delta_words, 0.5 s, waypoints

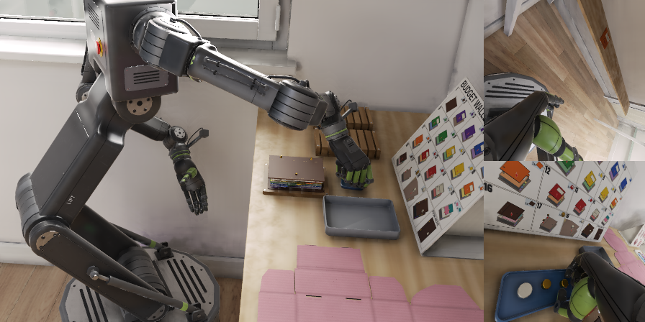R 317 835 1304, -1 100 1, 70 1 -72, 12, tips 18 28 107, 17 66 108, 6 44 74, -10 40 66, -21 39 59. L -112 1008 1490, 2 8 -100, -54 -84 -7, 96, tips 15 12 123, 21 -106 124, 4 -106 125, -13 -107 122, -28 -104 102. Base. Camera 1616, 2 51 86, 100 -3 0

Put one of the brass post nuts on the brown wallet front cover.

R left 1 away 1 tipright 1 close 9t500505500i501491500m500500500r500500500l500500500 L right 0 B500500500
